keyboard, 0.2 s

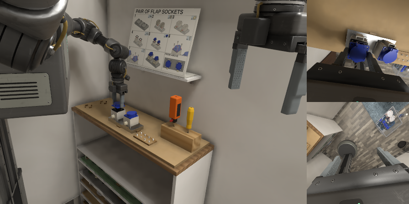R 179 103 341, 0 100 0, 32 0 -95, 110. L -175 444 1125, 0 100 0, 72 0 -69, 55. Base. Camera 570, 2 35 94, 100 -5 0

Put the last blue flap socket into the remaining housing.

L> f5 x10
